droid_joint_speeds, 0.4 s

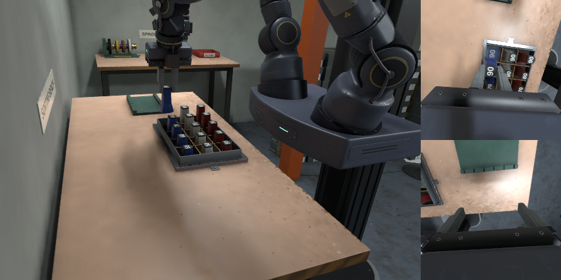R joints 8 6 -20 111 -19 55 -17, 341 -401 182, 0 0 -100, -1 -100 0, 110. L joints -27 51 14 85 -21 51 -37, 451 -120 142, 0 -23 -97, -100 -4 0, 23. Torso joints 437. Base. Camera 644 700 364, -34 -85 -41, -93 35 5

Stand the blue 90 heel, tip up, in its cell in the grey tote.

[0.00, 0.00, 0.00, 0.00, 0.00, 0.00, 0.00, 0.00, -0.06, 0.19, -0.01, -0.03, -0.04, -0.14, 0.01, 1.00, 0.000, 0.000, 0.000, 0.000]
